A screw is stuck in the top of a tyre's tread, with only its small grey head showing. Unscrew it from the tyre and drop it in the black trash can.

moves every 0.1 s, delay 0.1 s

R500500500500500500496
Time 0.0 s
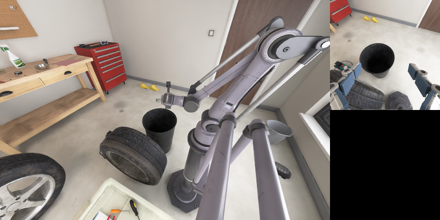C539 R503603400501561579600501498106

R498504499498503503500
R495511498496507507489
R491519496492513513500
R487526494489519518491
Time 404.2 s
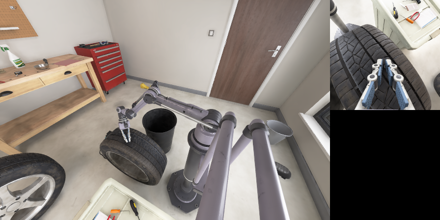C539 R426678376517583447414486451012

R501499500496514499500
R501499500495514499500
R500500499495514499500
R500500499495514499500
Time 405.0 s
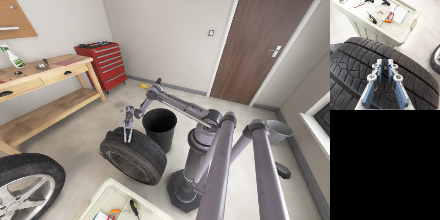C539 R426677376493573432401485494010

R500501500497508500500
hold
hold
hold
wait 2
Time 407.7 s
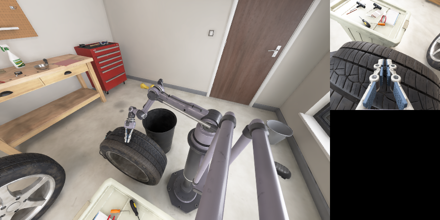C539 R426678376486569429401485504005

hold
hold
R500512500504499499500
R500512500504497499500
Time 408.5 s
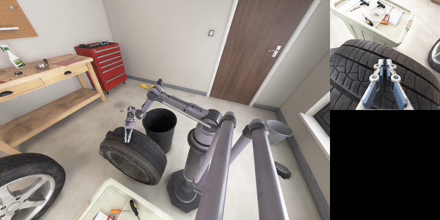C539 R426678376490571430401484498005

hold
hold
R501512500504497499500
R501512500505495499500
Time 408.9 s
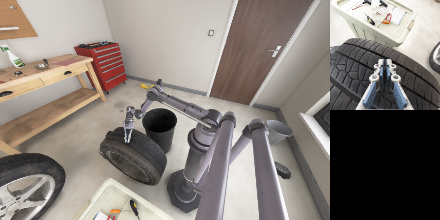C539 R426678376493572431401485494005

R500512500505494499500
R501512500505494499500
R501512500506494500500
R501512500506494500500
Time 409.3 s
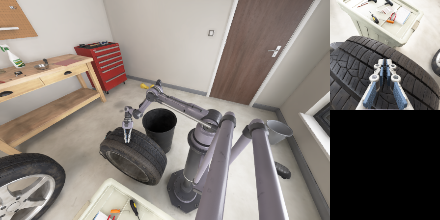C539 R426678376498575433402485486005

R501512501505494499500
R501512501505494499500
hold
hold
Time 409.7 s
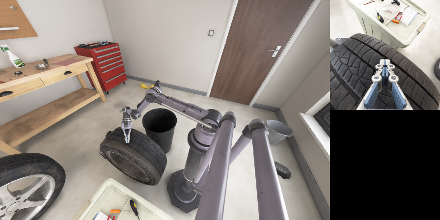C539 R426678375504576435404486477000

R499507501
R498504500503501501510
R498501500502500501507
R499500500501501500500
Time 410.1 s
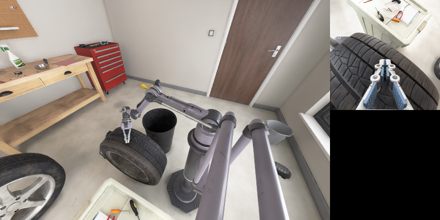C539 R426678375504578437404486477011

R501499501499505500500
R501497502497509500497
R501498503496510500500
R501500502496509500500
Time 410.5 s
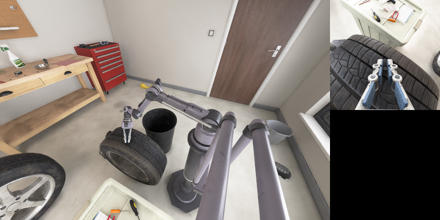C539 R426677375499576435402486486010

R501501501497506500500
hold
hold
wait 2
R500500500502497500500
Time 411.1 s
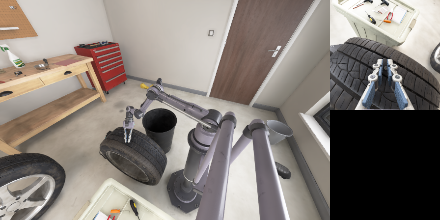C539 R426678376494574433401485493010

R500500501503495500500
R500501501
R500502500500499500500
hold
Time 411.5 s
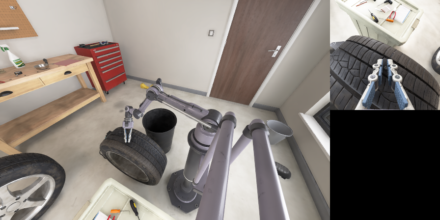C539 R426678376497575434402486488010

hold
R500503500
R500505500
R500507500
R500509499
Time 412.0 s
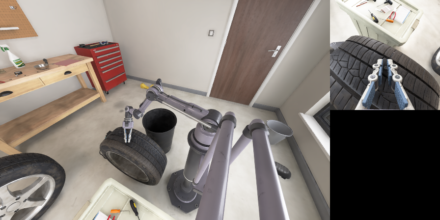C539 R426678376497575434402485488010

R500510499
R500511499
hold
R500511499502500499490
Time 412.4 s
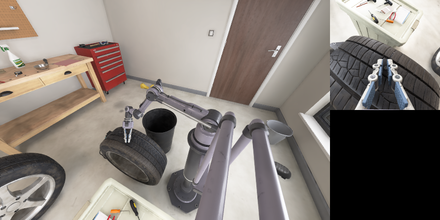C539 R426678376497574433402485488010

hold
hold
hold
hold
hold
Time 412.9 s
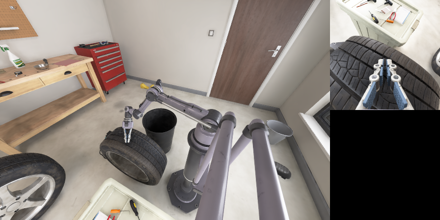C539 R426678376497574433402485488006

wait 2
R501512500505493500500
R501512500508486500500
R501512500509483500500
R501512500509483500500
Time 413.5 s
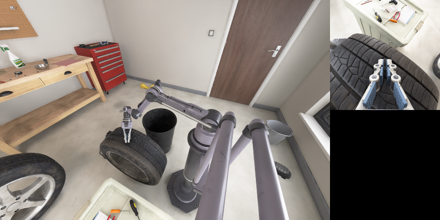C539 R426678376503577436404485477005

R501512501507489500500
hold
R500500500500500500500
hold
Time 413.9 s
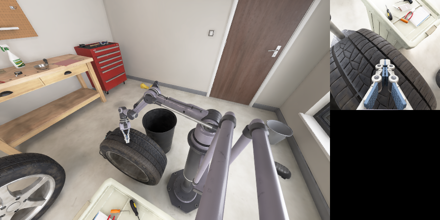C539 R426678375513580442409487461000

hold
hold
hold
R500500500500500500513
R500499500501500500500
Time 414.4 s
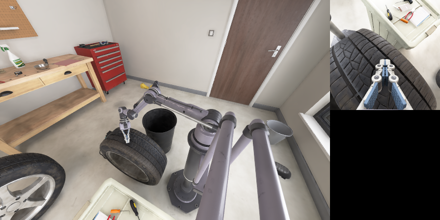C539 R426678375513580442409487461000

R500497501502501501500
R501497501501504501500
R501498502499507500510
R501498503497508499500
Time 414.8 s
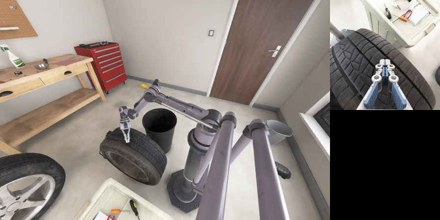C539 R427677375510581443407487465000

R501500503497508499500
R500501502498505500500
R500501501499502500500
hold
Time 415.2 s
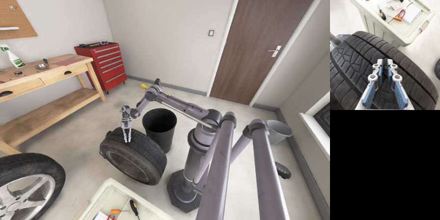C539 R427677376506579439404487474010

hold
R499500500
R499501499
R499502499
hold
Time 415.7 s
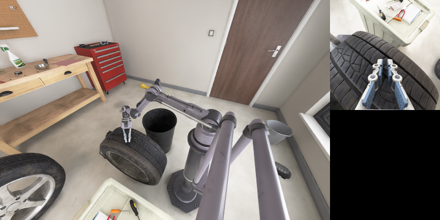C539 R427678376506579439404487474010

R500502500
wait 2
R500503500
R500504500
R500506500
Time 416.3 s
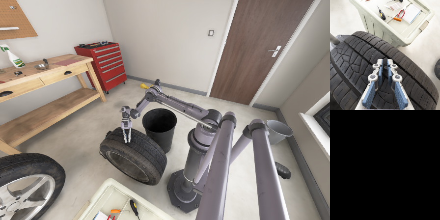C539 R426678376506579439404487474010

R500508499
R500510500
R500511500
hold
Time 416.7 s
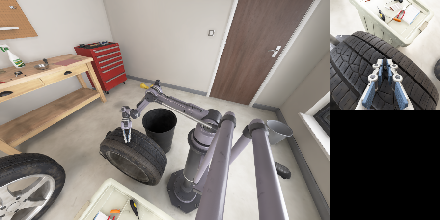C539 R426678376506578438404486474010

R500511500502500500490
hold
hold
R501511500
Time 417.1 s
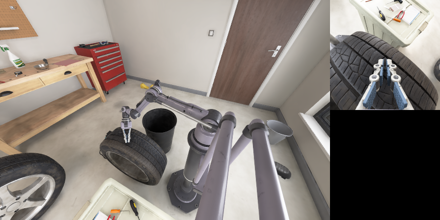C539 R426678376505578438405486474005

hold
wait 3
R501511500504494500500
R501511500506488500500
R501511500506491500500
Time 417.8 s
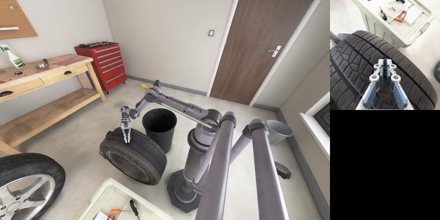C539 R426678376507579439406486471005

hold
hold
R501511501504496500500
R501511501505493500500
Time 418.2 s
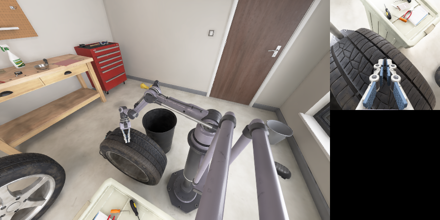C539 R426678376511581442408486463005

R501511501504495500500
hold
hold
R501511501503496500500
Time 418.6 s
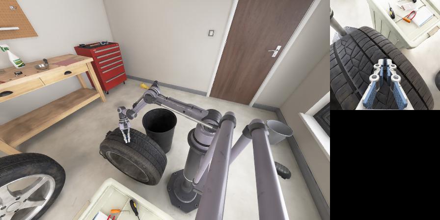C539 R426678376515582445411487457005

R501511501504493500500
R501511501504494500500
hold
hold
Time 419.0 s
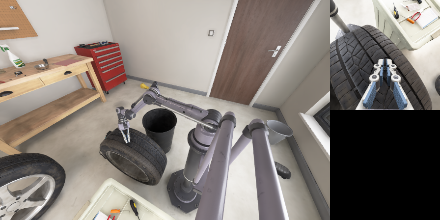C539 R426678375519583447414488450005

R502511501504493501500
R502511501506486501500
R501511501505489501500
hold
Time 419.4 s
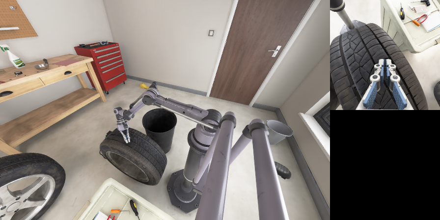C539 R427678375524585453421489439000

hold
R500506502
R500502501503501501510
R500500501502501501507
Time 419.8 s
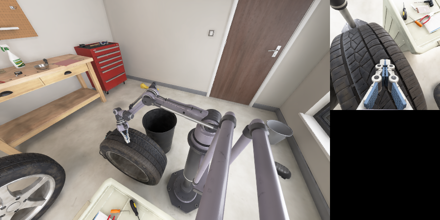C539 R427678375524585454422489438000

R500498501501501500500
R500497501499506499500
R500497501497511499497
R500498503496514499500
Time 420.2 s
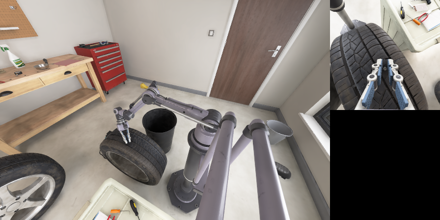C539 R427677375522585452418489444011

R500500502496514500500
R500501501498508500500
hold
hold
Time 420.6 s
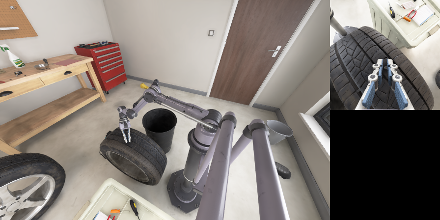C539 R427677376514583446410488457010

R500501500500500500500
hold
hold
R499499500501497500500
R499498500503494499503
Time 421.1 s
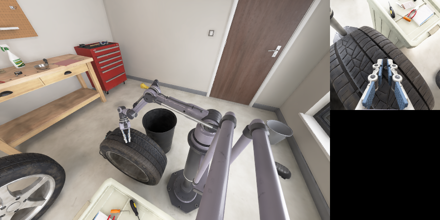C539 R427678376514583446410488458010

R499499499503493499500
R499499499503493500496
R499500500
hold
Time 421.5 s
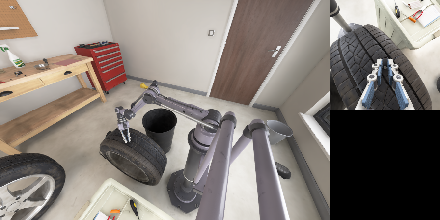C539 R426677376520585451415490449013

R500501500
hold
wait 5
R501501500
R501502500
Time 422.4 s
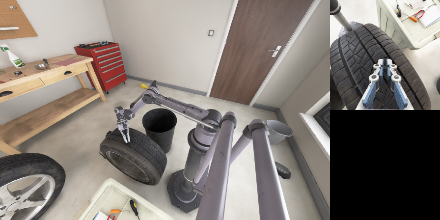C539 R426677376520585452415490448007

R500503500
R499504500
R500506500
R500508500
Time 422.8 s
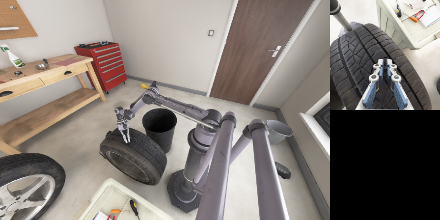C539 R426678375520585451415490448007

R500510500
R500510501501500500500
R500510501501500500495
hold
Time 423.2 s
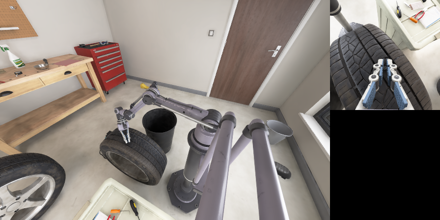C539 R426678375521584451415490447007

hold
hold
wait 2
R500506500502500501510
R500503500502500501507
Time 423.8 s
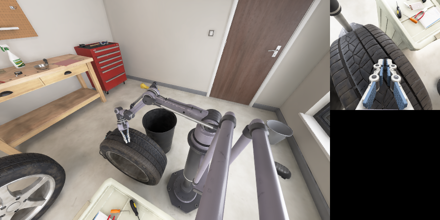C539 R426678375521584450415490447006

R500501500
R501499500500501500497
R501498501499502500500
R501497502499503501500
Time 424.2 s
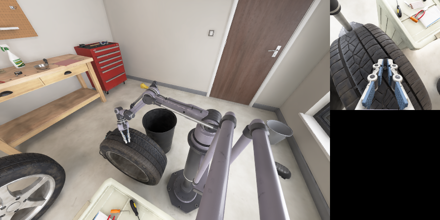C539 R426678375520585451415490448010

R501499502
hold
hold
hold
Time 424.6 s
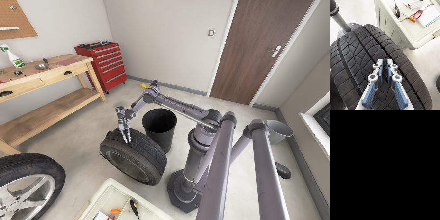C539 R427677376518585450414489450010

hold
R499501500
hold
R500502499
R500502500
hold
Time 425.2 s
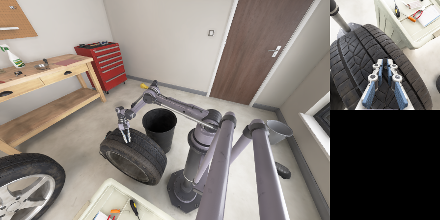C539 R426678376518584450414489450010

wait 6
R501502501
R501504501
R500506501
R500508501
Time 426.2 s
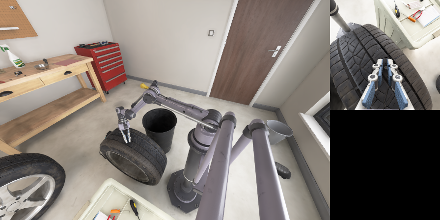C539 R426678376518584449414489450010

R501509501
R501510501
hold
R501510501501501500490
hold
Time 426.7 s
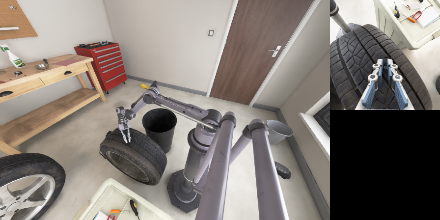C539 R426678376519584449414488450010

hold
hold
hold
hold
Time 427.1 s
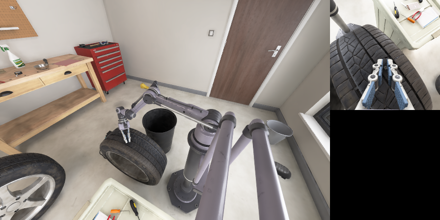C539 R426678376518584448414488451010

hold
hold
hold
hold
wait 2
